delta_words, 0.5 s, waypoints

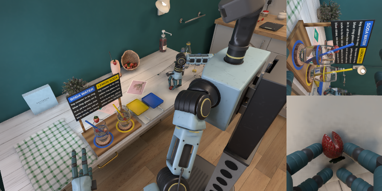R 195 796 1014, -16 99 -7, -41 0 91, 24, tips 18 -21 131, 19 18 131, -19 10 128, -19 -10 128. L -274 657 354, -28 7 96, 3 -100 8, 112, tips 19 66 131, 19 -66 131, -19 -66 131, -19 66 131. Base. Camera 823, -3 65 76, 100 4 0

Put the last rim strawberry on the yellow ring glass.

R left 6 up 37 near 6 cw 1 close 15t500506498i500491497m500499500r500501500 L right 0 tipaway 0 B500500500
